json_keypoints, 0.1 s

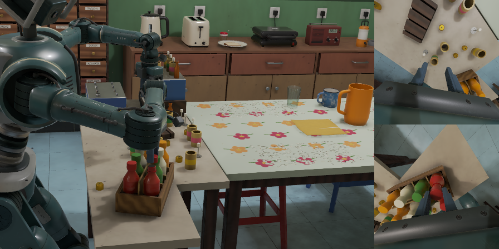R 376 -106 183, 0 1 -100, -47 -88 -1, 29. L 419 343 232, -1 1 -100, 52 -85 -1, 44. Base. Camera 157 -1558 838, 20 91 -35, 98 -20 5
{"right": {"points": [375.7, -107.7, 302.8, 387.3, -84.5, 183.1, 364.0, -127.8, 182.6]}, "left": {"points": [420.9, 341.9, 352.2, 436.1, 315.4, 231.8, 402.6, 370.4, 232.6]}, "base": [0.0, 0.0, 0.000]}

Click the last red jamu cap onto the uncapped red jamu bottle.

{"right": {"points": [373.4, -107.5, 291.8, 378.3, -96.8, 172.0, 368.6, -114.7, 171.7]}, "base": [-0.1, 0.0, 0.000]}
